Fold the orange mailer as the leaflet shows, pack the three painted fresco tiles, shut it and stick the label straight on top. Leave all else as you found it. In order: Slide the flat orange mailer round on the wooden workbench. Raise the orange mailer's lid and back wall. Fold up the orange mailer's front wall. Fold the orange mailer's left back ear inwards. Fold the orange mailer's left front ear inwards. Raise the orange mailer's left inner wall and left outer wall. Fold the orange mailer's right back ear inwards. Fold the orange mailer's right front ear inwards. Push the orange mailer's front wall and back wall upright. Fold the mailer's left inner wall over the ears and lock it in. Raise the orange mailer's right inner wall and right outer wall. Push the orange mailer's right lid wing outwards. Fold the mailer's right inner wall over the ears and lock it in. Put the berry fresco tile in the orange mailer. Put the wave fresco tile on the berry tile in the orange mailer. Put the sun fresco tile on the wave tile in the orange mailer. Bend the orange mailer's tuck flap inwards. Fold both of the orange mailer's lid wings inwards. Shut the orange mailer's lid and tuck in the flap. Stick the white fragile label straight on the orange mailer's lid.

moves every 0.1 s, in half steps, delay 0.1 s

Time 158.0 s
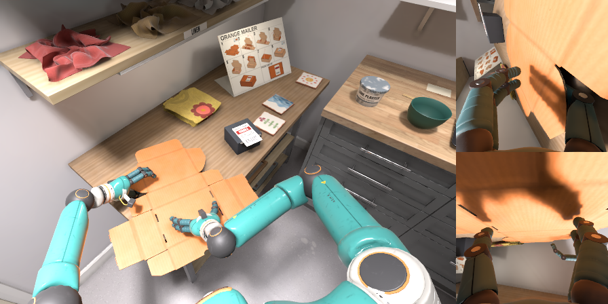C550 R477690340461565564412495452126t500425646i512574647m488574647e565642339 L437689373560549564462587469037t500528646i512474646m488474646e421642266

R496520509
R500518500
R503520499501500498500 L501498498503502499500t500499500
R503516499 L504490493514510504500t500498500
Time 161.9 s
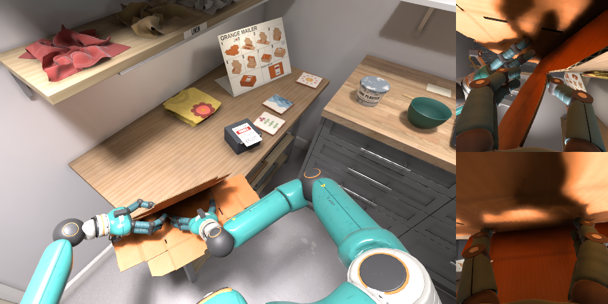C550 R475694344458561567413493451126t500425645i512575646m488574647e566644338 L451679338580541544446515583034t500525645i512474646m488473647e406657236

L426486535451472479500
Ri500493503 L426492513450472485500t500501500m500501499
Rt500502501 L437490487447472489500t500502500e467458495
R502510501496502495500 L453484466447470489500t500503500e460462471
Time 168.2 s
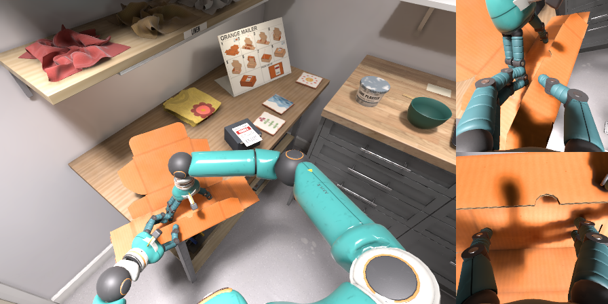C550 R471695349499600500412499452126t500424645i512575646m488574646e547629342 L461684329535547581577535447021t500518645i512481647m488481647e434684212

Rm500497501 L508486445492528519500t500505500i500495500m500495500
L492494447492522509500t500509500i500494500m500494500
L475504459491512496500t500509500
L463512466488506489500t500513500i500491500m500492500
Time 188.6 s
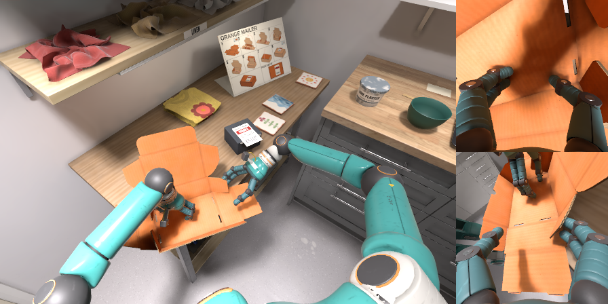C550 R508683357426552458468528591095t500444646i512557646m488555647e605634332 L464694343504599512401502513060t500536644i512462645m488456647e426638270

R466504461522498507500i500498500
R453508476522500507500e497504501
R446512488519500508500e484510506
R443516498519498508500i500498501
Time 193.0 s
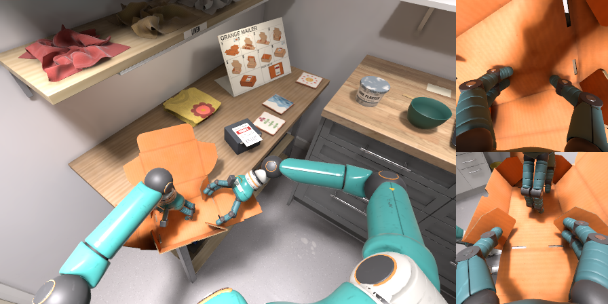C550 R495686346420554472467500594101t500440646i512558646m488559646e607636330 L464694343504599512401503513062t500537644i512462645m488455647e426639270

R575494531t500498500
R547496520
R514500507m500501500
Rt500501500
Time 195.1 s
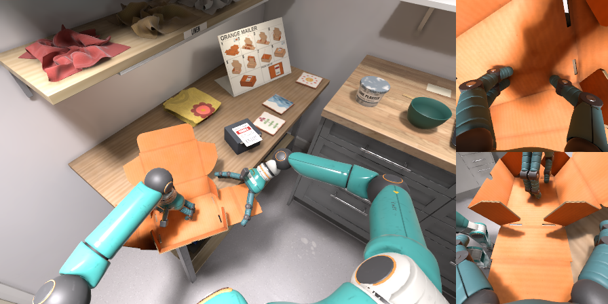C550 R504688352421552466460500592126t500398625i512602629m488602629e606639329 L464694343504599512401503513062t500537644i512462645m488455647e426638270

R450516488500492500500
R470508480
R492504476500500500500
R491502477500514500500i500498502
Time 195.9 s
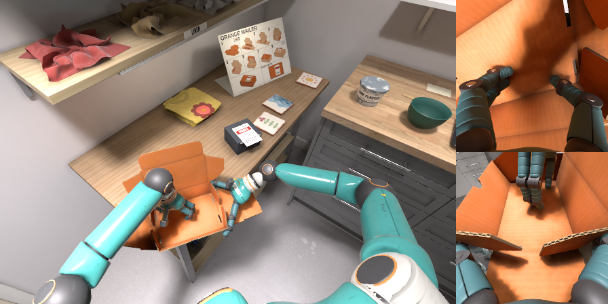C550 R491692346419550470466501594126t500401629i512605627m488597632e603643329 L464694343504599512401503513062t500538644i512462645m488455647e426638270

R499486504499500504500m500490506e504492501
R501490503t500497497m500490507
R501490503499500502500t500509506i500495504m500496502
R501492503t500510507m500497501
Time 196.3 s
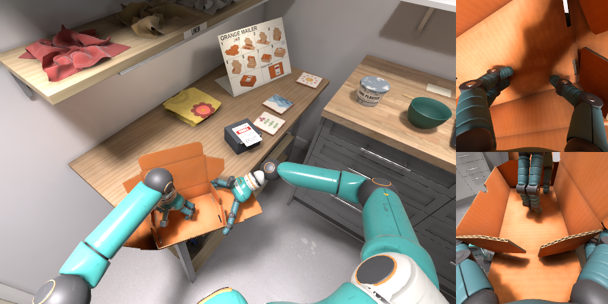C550 R491690346417548470466501594126t500399627i512603628m488587638e603642329 L464694343504599512401503513062t500538644i512462645m488455647e426638270

R502492504501500503500t500509506i500496503m500496501
R502492504501500503500i500497502m500494502
R501494503t500503502i500496503m500492504
R499494504499500502500i500496503m500492504
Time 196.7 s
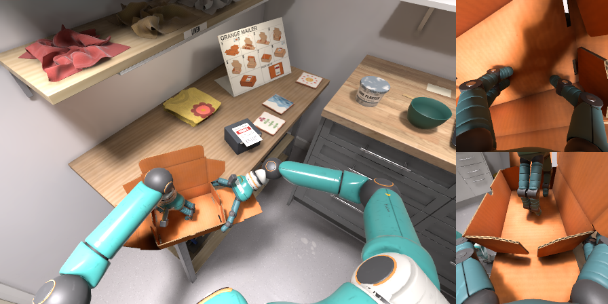C550 R492687347416546470466500594126t500408633i512598632m488584640e604642328 L464694343504599512401503513062t500538644i512462645m488455647e426638270

R499492504501500503500t500502502i500496502m500492504
R499492502t500503502i500497502m500492504
R499494502t500504503i500497502m500491504
R499496502500500500500t500505503i500496502m500491504
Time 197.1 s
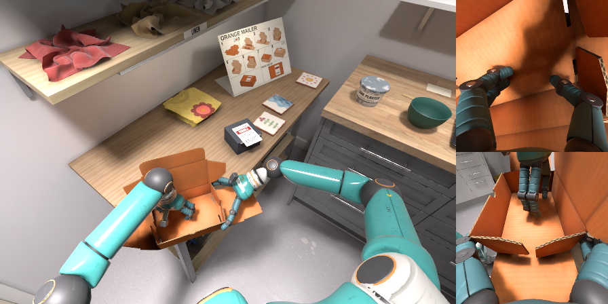C550 R492686347416544470466500594126t500410635i512594635m488580642e605642328 L464694343504599512401503513062t500538644i512462645m488455647e426638270

Rt500505503i500496502m500490504
Rt500506503i500495502m500489504
Rt500508505i500494503m500485506
Rt500511506i500491504m500480507
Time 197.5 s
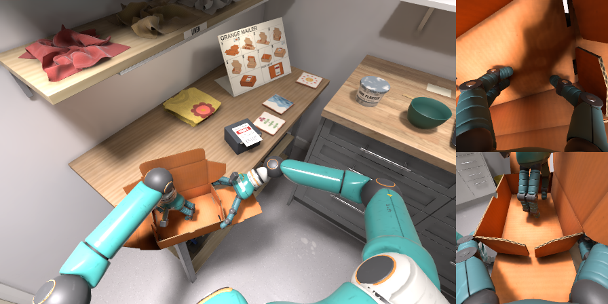C550 R493685347415544470466500594126t500414637i512589637m488578643e605642328 L464694343504599512401503513062t500538644i512462645m488455647e426638270

Rt500510506i500492504m500479508
Rt500509505i500494503m500478507
Rm500476507
Rt500510505m500475507
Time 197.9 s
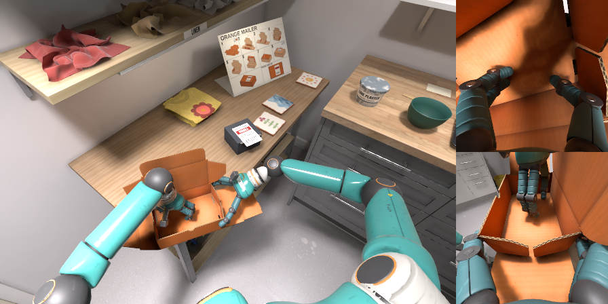C550 R493685348415544470467500594126t500418641i512581641m488575645e605642328 L464694343504599512401503513062t500538644i512462645m488455647e426638270

Ri500499500m500474507
L495518497
Ri500501500m500475507 L497476493
Rm500473507 L499426490t500504501i500496501m500502500
Rt500510504i500495502m500478506 L503384492t500499500i500501500m500503500
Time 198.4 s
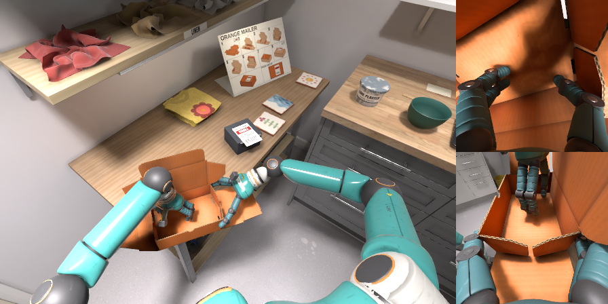C550 R492685347416544469466500594126t500417640i512579642m488574646e605642328 L464693342504599510401503512071t500544645i512458647m488455647e425638270

R501504498 L502384487498498499500t500496500i500504500m500504500
R501508498 L487416479498494496500t500499500i500501500m500501500
R500512500 L467450471497488493500t500495500i500503500m500503500
L451480465498482492500t500497500i500503500m500503500
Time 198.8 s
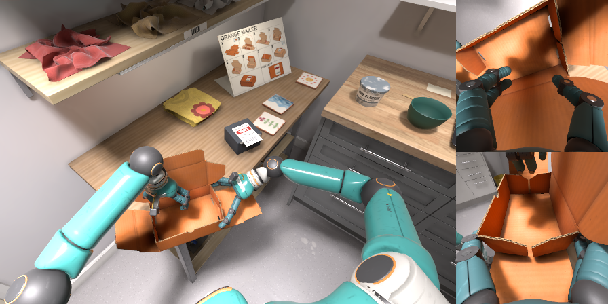C550 R492685347415544470466500594126t500415639i512575643m488573646e605642328 L462669339505599511400504509067t500542645i512459647m488458647e420628271

L446494462497480491500t500495500i500505500m500505500
Rt500511505i500501500m500483505 L444502462497480491500t500495500i500505500m500505500
Rt500508505i500504499m500488504 L444500462497480491500t500495500i500505500m500505500
Rt500506504i500506498m500492503 L444500462497480491500t500495500i500505500m500505500
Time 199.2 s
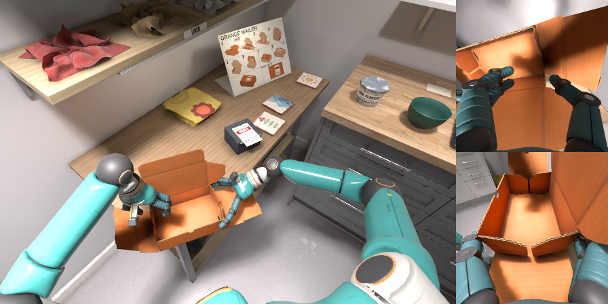C550 R492685347415544470466500594126t500415639i512575644m488572647e605642328 L451666331509599511401510496058t500538645i512463647m488462647e410630262

Rt500505503i500507497m500495502 L445500463497480491500t500495500i500505500m500505500
Rt500505503i500506497m500496502 L444500465497480491500t500495500i500505500m500505500e454490450
Rt500507503i500501499m500492503 L444498465497480491500t500495500i500505500m500505500e452482446
Rt500512505i500494502m500486504 L442500464499482487500t500495500i500505500m500505500
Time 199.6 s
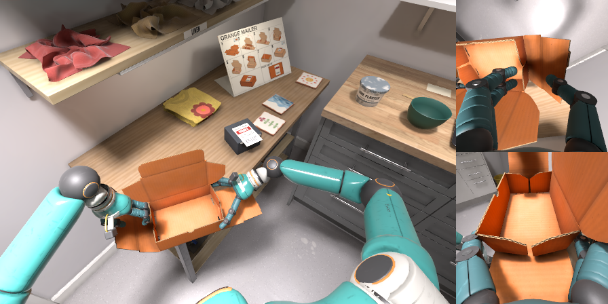C550 R492686347416544470466500594126t500414639i512583641m488574646e605642328 L438666322515598511404517479045t500531645i512469647m488468647e401631252

Rt500513506i500492503m500483505 L443502467501486481500t500495500i500505500m500505500
Rt500514507i500491504m500481506 L440508472503492473500t500495500i500505500m500505500
Rt500518508i500490505m500476505 L439512476506496463500t500495500i500505500m500505500
Rt500518508i500491505m500475505 L439516476509500458500t500496500i500505500m500505500
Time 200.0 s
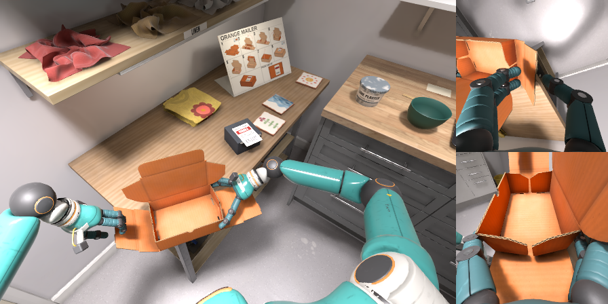C550 R492686347416544470466500594126t500416640i512575644m488574646e605642328 L425666315531594514411534470033t500525645i512475647m488474647e393632238

L444522479511502455500t500495500i500505500m500505500
Rt500518508i500491504m500479505 L461540486513502448500i500505500m500505500
Rt500517507i500493503m500482504 L481560492515500445500t500496499i500503499m500503499
R500506500500500500500t500514507i500496502m500485504 L498574499518500445500t500491497i500507498m500508498
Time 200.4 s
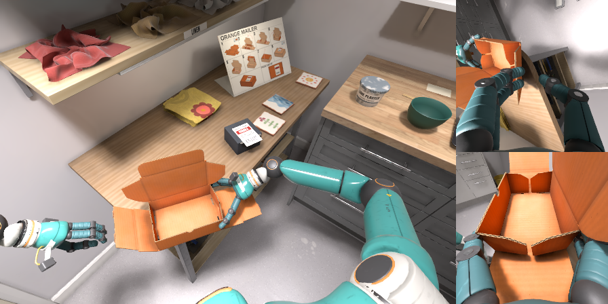C550 R492686347416544470466500594126t500415640i512575645m488572646e605642328 L416672312563575522429567476022t500519645i512481647m488480647e392640227

Rt500513506i500498501m500489503 L508574503520500448500t500499500i500501500m500502500
Rt500511506i500499501m500490503 L509548504512500467500t500495499i500505499m500505499
Rt500511505i500501500m500492502 L504518501t500502502i500500501m500500501
Rt500510505m500493502 Lt500496499i500503499m500503499
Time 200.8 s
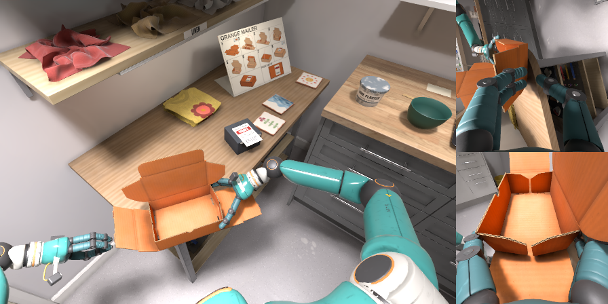C550 R492686347415544469466500594126t500414640i512577644m488573646e605643328 L418684312582549528454587484012t500514644i512485646m488485646e399652227

Rt500512506i500494502m500488503 L500502500t500503501i500499501m500499501
Rt500515507i500487505m500482505 L503500502
Rt500519508i500484505m500478505 L526492508
Rm500479505 L550482515
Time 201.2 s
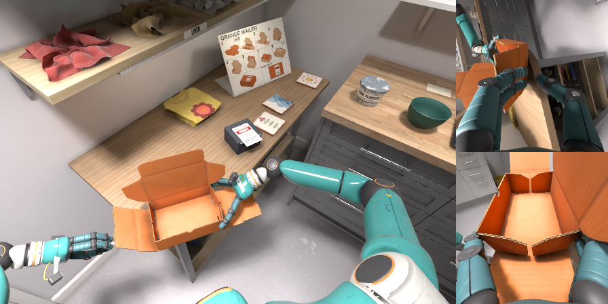C550 R492686347416544469466500594126t500415640i512576645m488573646e605642328 L419684312582550528453587484015t500516645i512485646m488484647e399652227

Rt500516507i500491503m500484504 L560472518
Rt500514507i500496502m500487504 L558468517
Rt500513506i500499501m500489503 L555468518499498502500
Rt500512506i500501500m500491503 L556468521498498503500
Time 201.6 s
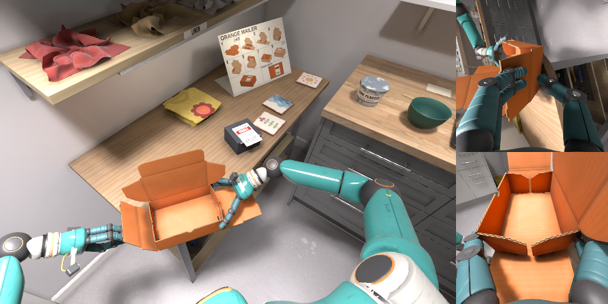C550 R492686347415544469466500594126t500414640i512575645m488572646e605643328 L431677316582550528453586483015t500517645i512484647m488484647e400654227

Rt500511506i500501500m500492503 L559474520497500508500
Rt500510505m500492503 L556482521498500511500e501490520
Rt500512506i500495503m500488504 L537490513i500499500
Rt500516507i500488505m500482505
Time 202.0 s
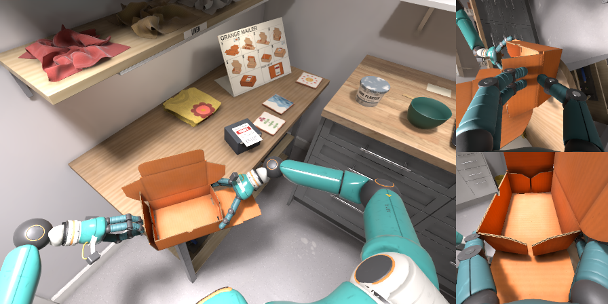C550 R492686347416544469466500594126t500415640i512578644m488574645e605642328 L442673320579555528448583482015t500517645i512485646m488485647e401653230

Rt500518507i500483505m500478505
Rt500518508i500484505
L503500502499502502500
Ri500491503m500483504 L514502507493502514500i500498501
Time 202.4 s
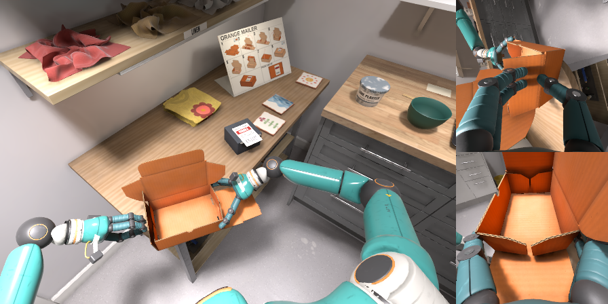C550 R492686347415544469466500594126t500415640i512574645m488572646e605642328 L443672320578556528448583482015t500517645i512485646m488485646e401653230

Rt500515507i500495502m500487504 L527502513488502528500
Rt500514506i500498501m500489503 L530504513489500534500m500499500
Rt500512506i500500501m500490503 L528508512488500535500i500498501
Rt500511505i500501500m500491503 L525510509487500534500i500497501
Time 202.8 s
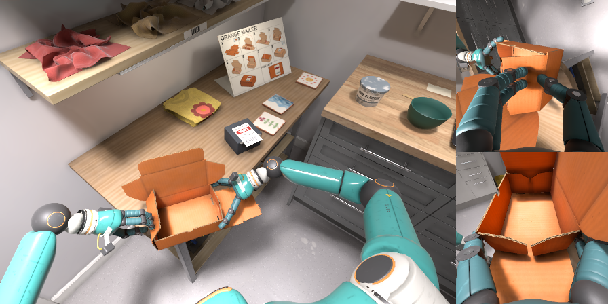C550 R492686347415544469466500594126t500415640i512576644m488573645e605642328 L448673322566572523432569477015t500517645i512485646m488485646e400648236

Rt500510505m500492503 L521512509489500531500m500498500
R500504500t500512506i500493503m500487504 L508520503i500497501
Rt500510505m500488504 L494528498501500498500t500501500
Rt500503501i500498501m500496501 L486532496503500488500
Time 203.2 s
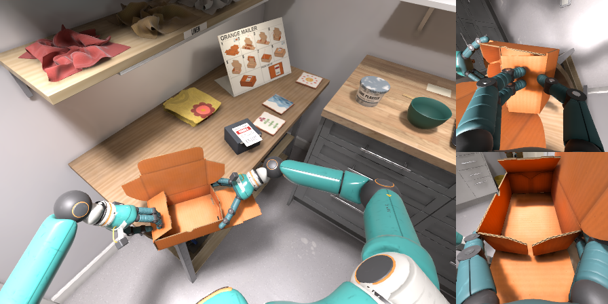C550 R492686347416544469466500594126t500415640i512578644m488574645e605642328 L451675323553583518421556473017t500516645i512481647m488483646e401644243

Rt500499499i500502499m500501500 L486534496503500488500
Rt500498499i500503498m500502500 L491528496502498494500t500505502i500503499
Rt500497498i500504498m500503500 L497522498t500510504i500505499
Rt500496497i500504497m500503499 Lt500513506i500506499
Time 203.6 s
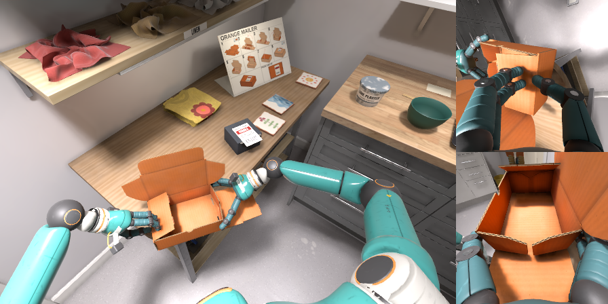C550 R492686347416544470466500594126t500413639i512580643m488576645e605643328 L449678323559578520426562475011t500508641i512478648m488483646e401647239

Rt500493494i500512492m500515490 L498518499500500500500t500517506
Rt500491492i500516490m500518488 L498526499503500492500t500519507i500507498
Rt500494494i500511493m500514490 L498536499503500485500t500523507i500505498m500498500
Rt500498498i500503498 L503544499t500526508i500505498
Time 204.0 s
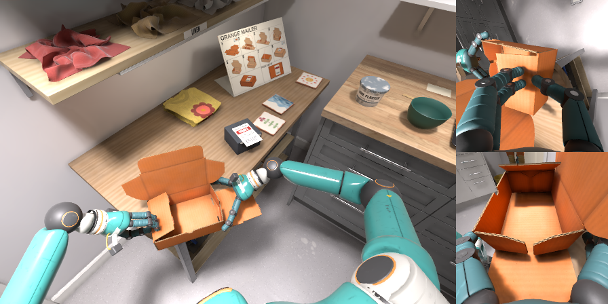C550 R492686347416544470466500594126t500405632i512594634m488592636e605643328 L449678323562575522429566476009t500508641i512480647m488483646e401648238

R502500504t500503502i500497501m500498500 L506548502498500503500t500530508m500497500
R518498512t500502501i500499500m500499501 L512550503493502517500t500535510i500504499
R536492522t500506504i500497502m500495503 L518550505487500530500t500541511i500504498m500498500
R496504502t500503503i500496503 L499502504499500497500t500544513i500507498m500501500
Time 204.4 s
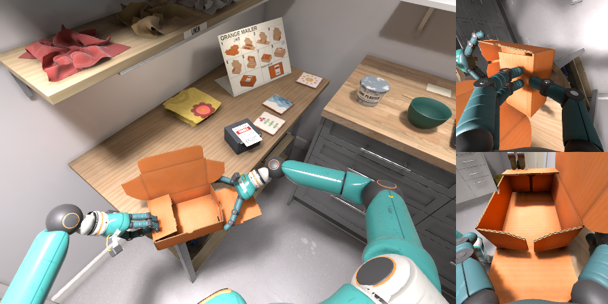C550 R494686347416544470466500594126t500406632i512593634m488593634e606642327 L448680323561576522428565476008t500503636i512478647m488479647e402649238

R477508494 L498502503501500496500t500547513
Rt500499500i500500499m500500501 Lt500543509i500504500m500502500
Rt500504502i500497501m500496502 Lt500541507i500498501
Rt500510505i500494503m500492504 Lt500539506
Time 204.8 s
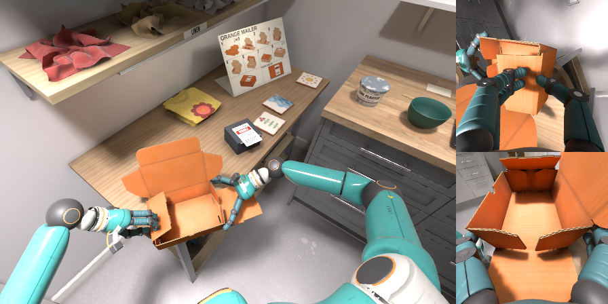C550 R494686347416544470466500594126t500408634i512591636m488589637e606643327 L449677323559578521426562476015t500515642i512485645m488481646e401647239

Rt500512507i500491505m500490505 Li500495502m500499501
Rm500493504 L496530502
Rt500507504i500493504m500494503 L497528501i500495502
Rt500506503i500493503m500494503 L499526502
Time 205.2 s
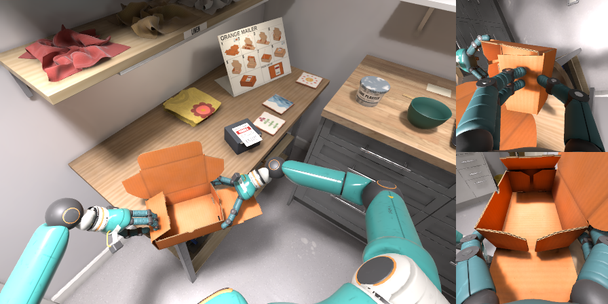C550 R494686347416544470466500594126t500416639i512584639m488581641e606643327 L449676323559578521426562475018t500517643i512483646m488481647e401646239

Rt500506503i500494503m500494503 L499526502m500499500
Ri500496502m500494503 L499526502i500496501
Rt500510505i500494504m500490505 L500526500t500533505
Ri500492505m500490505 L500526500t500531505
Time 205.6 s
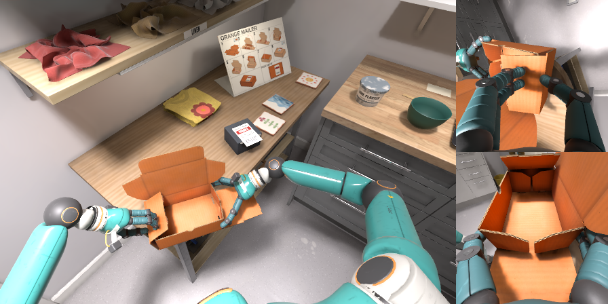C550 R494686347416544470466500594126t500419641i512579642m488578643e606643327 L448676323558579521425562475023t500521644i512481647m488481647e401646239

Rt500515507i500487507m500484507 L502526501t500529504
Ri500487506 L502524501t500526504
Rt500494497i500508496m500509495 Lt500524504
Rt500489492i500514491m500514491 Lt500522504
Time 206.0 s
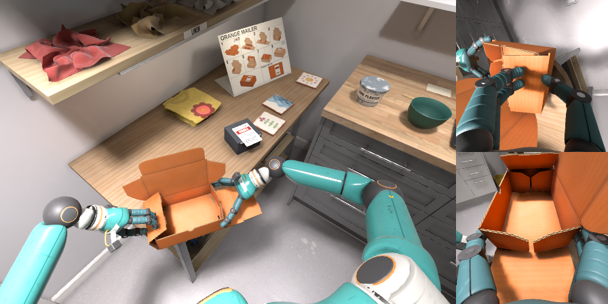C550 R494686348415544470466500594126t500419642i512577645m488576645e606643327 L448675323558579521425561475027t500524646i512480647m488480647e400645239

Rt500488492i500516490m500516490 Lt500520503
Rt500491493i500512491m500509494 Lt500519503
Rm500502499 Lt500517503
Rt500499499 Lt500516503
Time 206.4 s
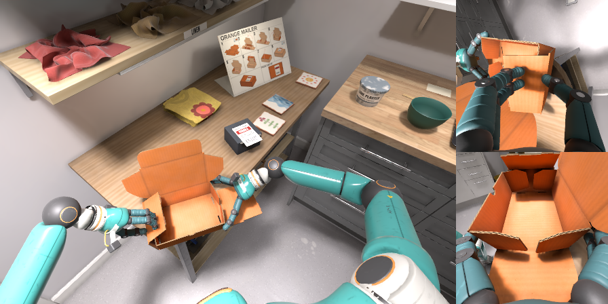C550 R493686347416544470466500594126t500406633i512593634m488591636e605643327 L448675323558579521425561475027t500524646i512480647m488480647e400645239

Rt500505503i500499500m500496502 Lt500515503i500498500
Rt500512507i500494504m500491504 Lt500514503i500499500
Rt500517509i500489506m500487506 L506526502498500499500t500516503i500497500m500498500
Rt500515508i500489506m500489505 L514528504497500505500t500516503
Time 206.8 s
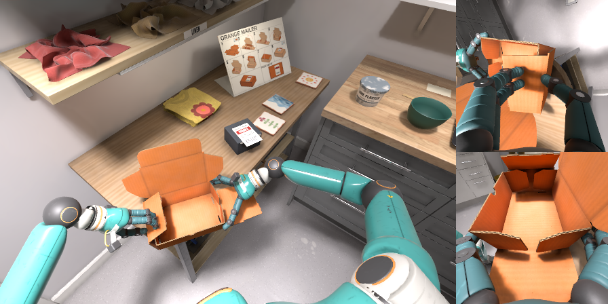C550 R494686347416544469466500594126t500409635i512591635m488586638e606643327 L448675323558579521425561475026t500523646i512479647m488480647e400645239

Rt500511506i500491505m500491504 L520532506496500507500t500516503
Rt500508504m500491504 L512542503501500488500
Rt500504502i500499501m500496503 L497552498507500471500t500518504i500501500
Rt500505503i500495503m500494504 L487558494510500468500
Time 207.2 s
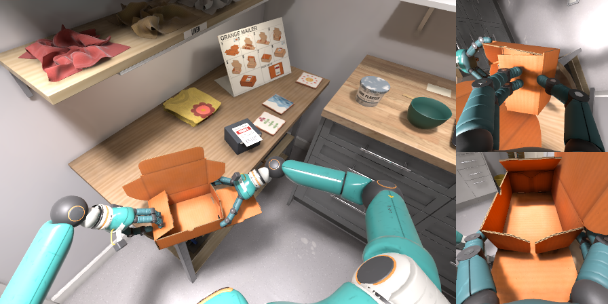C550 R494686348415544470466500594126t500421642i512581641m488579642e606643327 L451677324560577521427564475020t500515642i512476647m488478647e402646241

Rt500502502i500496503m500495503 L489560495508500470500t500527508i500502500
Rt500500501i500497503m500496503 L495558497503500481500t500532510m500502500
Rt500499500i500499501m500498501 L501556498t500538511i500503500
Rt500499500 L507554500495500511500t500544512i500504499m500503499
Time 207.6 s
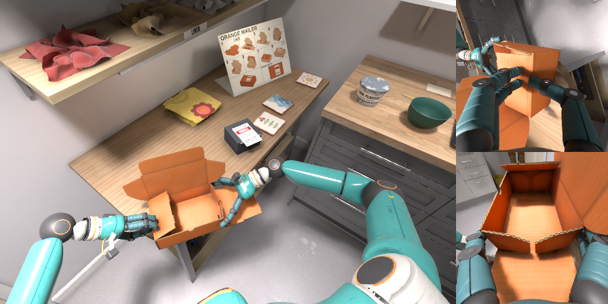C550 R494686348415544470466499594126t500420642i512581642m488579643e606643327 L449680323573563525440578480010t500503637i512476647m488477647e404653235

Rt500499500i500499500m500499501 L510554499490500522500t500548513m500504499
Ri500501500m500499501 Lt500553513i500505498
R499502504i500501500 L499502504499500497500t500555514i500509499m500507499
R499502504500500500500 L498504503502500494500i500510498m500508498
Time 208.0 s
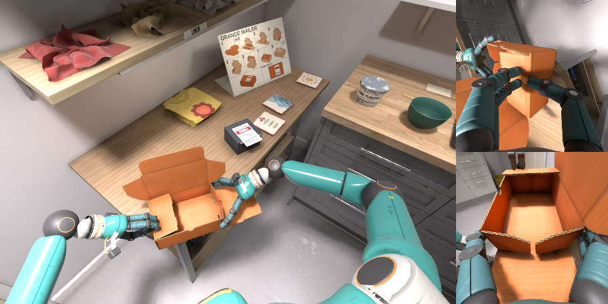C550 R494686347415544470466500594126t500418642i512583641m488581643e605643327 L449681323569568524435573479008t500501634i512475647m488476647e403652236

Rt500502501i500498501m500497501 Lt500523505m500507499
Lt500481498i500507499m500506499
L500504500t500472497
Lt500479497m500503499
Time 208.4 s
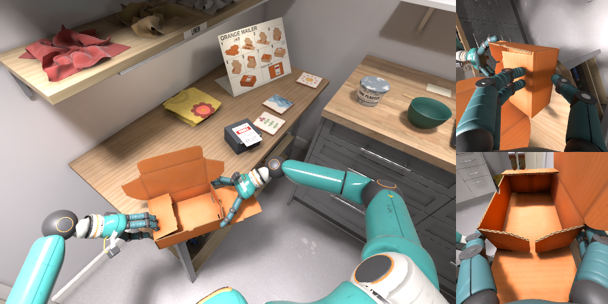C550 R494686348415544470466499594126t500418642i512583642m488580643e606643327 L449680324571566525437575480036t500536648i512482646m488483646e403653236

R502504501m500499501
R530500508 L498510499i500503499m500501499
R565496517501498498500t500501501 Lm500500499
R590486510515486496500i500500501 Li500503499m500499500
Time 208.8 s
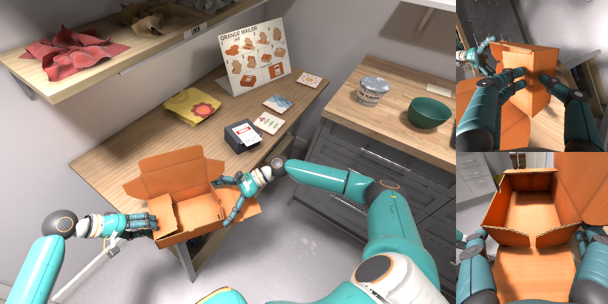C550 R498686349415544470466499594126t500419642i512582642m488579644e607642327 L449680324571566525437575480021t500521646i512482647m488484646e403653236

R598474494529470493500t500497498i500502499m500503498 Li500503499
R585468485536460490500t500496497m500505497 Lm500498501
R560468482539456488500t500499500i500498501m500502499 Li500502499m500498501
R528472487541456489500e502450516 Lm500498501
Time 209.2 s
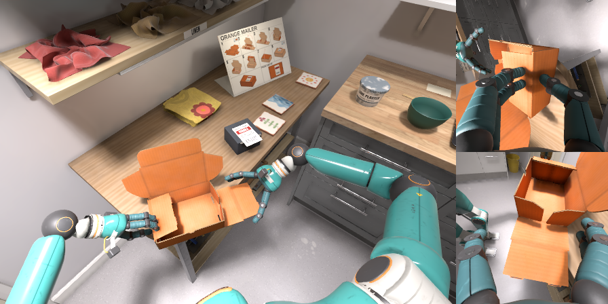C550 R518680348426556463446482582126t500416640i512583641m488582642e618632324 L449681324571566525437575480022t500521646i512481646m488482646e403653236

R499476494541458489500t500504502i500497502m500496502
R482476498539460488500t500506503i500497502m500496502
R474474499538460490500t500504501 Lm500499500
R467474499537462491500i500497501
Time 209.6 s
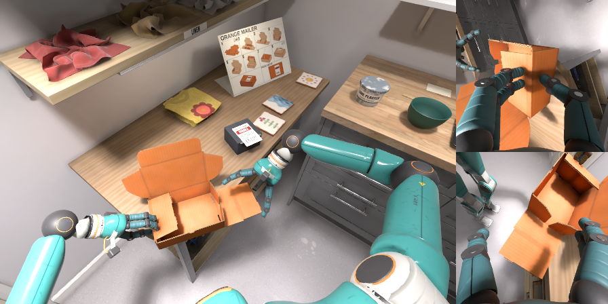C550 R518674347443573463422465552126t500421643i512580644m488579644e616623328 L449681324571566525437575480023t500521646i512480646m488481646e403653236

R461476500536464490500t500506502i500493502m500494502
R451480501533466491500t500502502i500494503m500495503
R440486500530470491500i500498502m500497502 Li500504500
R431492499529472493500t500502501i500496501m500495501
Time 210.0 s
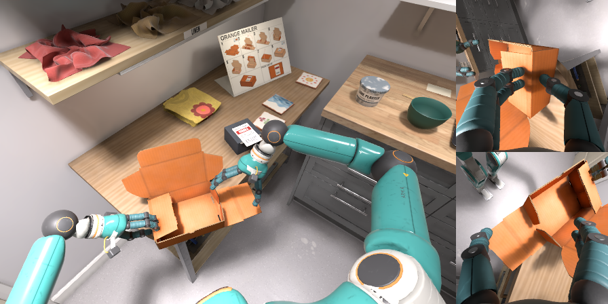C550 R508670347457585471410461519126t500424645i512574646m488575646e606622335 L449681324571566525437575480023t500521646i512480646m488481646e403653236

R427494501526474493500t500504500i500494500
R424494502525474495500t500504500i500495500m500495500
R422494498526474493500t500505500i500495500m500495500
R422494498526474493500t500504500i500496500m500495500
